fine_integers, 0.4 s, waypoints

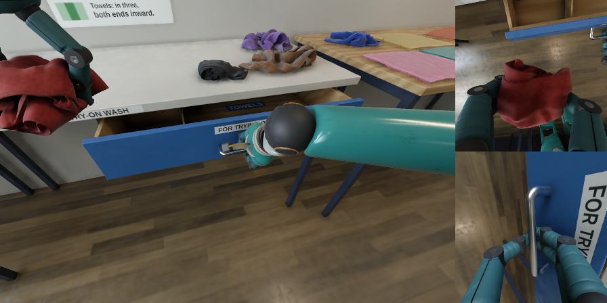R 525 -158 708, 64 1 -77, 77 0 64, 0, tips 0 -4 143, 12 3 146, -12 4 145. L 465 145 935, 0 0 -100, -17 -98 0, 46, tips 0 36 145, 12 -27 147, -12 -27 146. Base. Head -14 43. Camera 190 -21 1044, 71 -18 -68, -25 -97 0
52537,-15840,70754,18140,18287,6664,0,0,-401,14343,1151,343,14554,-1152,378,14543,46482,14468,93500,-31270,2756,-23,4633,0,3611,14544,1151,-2725,14690,-1152,-2740,14612,0,0,0,-2510,7522

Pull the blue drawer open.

36070,-16076,71163,18153,18142,6670,0,0,1330,13221,1152,-1197,13772,-1152,-1173,13705,46338,14469,93571,-31266,2758,-46,4519,0,3625,14501,1151,-2685,14611,-1152,-2732,14551,12,15,0,-2505,7520
